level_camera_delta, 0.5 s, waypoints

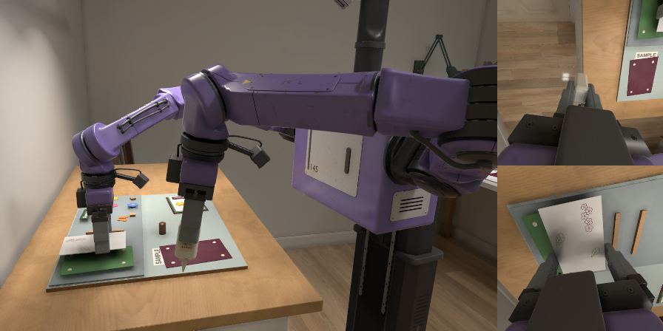R -308 373 767, 1 100 1, -30 -1 95, 87. L -82 246 544, -15 99 5, -6 -6 100, 23. Base. Camera 1268, 1 25 97, 100 -4 0

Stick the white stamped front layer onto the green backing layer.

R504510478500498500498 L500500501501500500477 B500500500
